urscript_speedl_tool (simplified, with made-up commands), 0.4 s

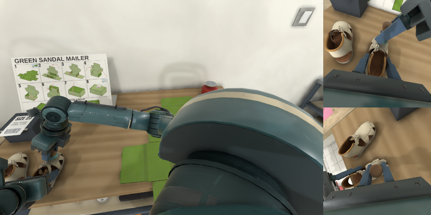R -389 441 310, -47 88 -7, 11 14 98, 27. L -377 467 244, -17 64 75, 98 1 21, 47. Base. Head -60 38. Camera 495, 0 61 79, 100 0 0

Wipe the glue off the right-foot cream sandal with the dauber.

right: speedl(in_tool([-0.004, -0.015, -0.002, 0.00, 0.00, 0.00]), a=5)
right: rq_move(254)
left: speedl(in_tool([0.000, 0.000, 0.000, 0.00, 0.00, 0.00]), a=5)
left: rq_move(170)
set_base([0.000, 0.000, 0.000])
set_head([0.00, 0.00])
